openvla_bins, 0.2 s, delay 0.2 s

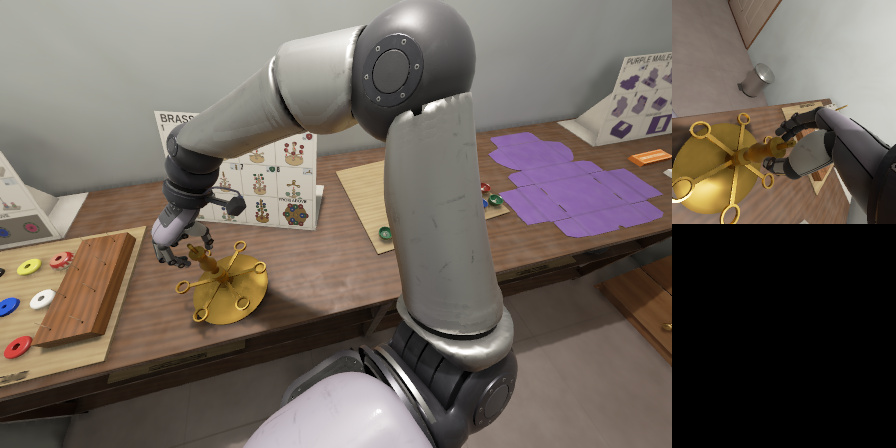R -263 54 421, 0 58 81, -75 54 -39, 32, tips 11 17 104, 20 61 105, 6 62 105, -8 34 51. Base. Head -31 54. Camera 557, 0 -59 -81

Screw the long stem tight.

128 128 129 127 101 90 74 128 129 128 128 127 129 128 127 128 128 128 127 128 128 128 128 128
